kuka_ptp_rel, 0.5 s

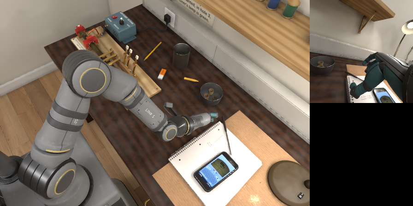R joints -24 41 -34 122 -4 -41 56, 570 -55 116, 53 21 -82, 76 -56 35, 40, tips 13 3 98, 13 76 98, 6 36 62. Torso joints 550. Base. Camera 157 -303 884, 33 45 -83, 80 -60 0

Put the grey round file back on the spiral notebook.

END
